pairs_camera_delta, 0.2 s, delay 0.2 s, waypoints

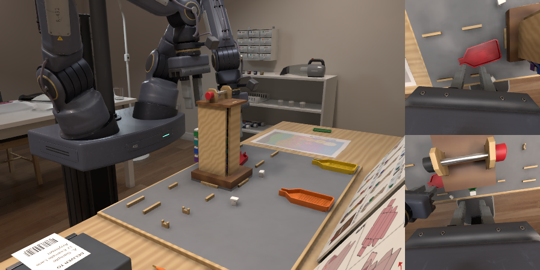R -23 -84 852, 11 97 22, -63 23 -74, 29. L 97 -2 980, 13 98 17, -76 21 -62, 29. Base. Camera 354, -1 -96 -28

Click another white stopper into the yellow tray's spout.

R: position x=+6 y=-64 z=-52 rotation rx=+2.7 ry=+12.8 rz=+7.0 | L: position x=-30 y=+9 z=-2 rotation rx=+3.5 ry=+15.7 rz=+6.6 | base forward=+0 left=+0 turn_left=+0.0
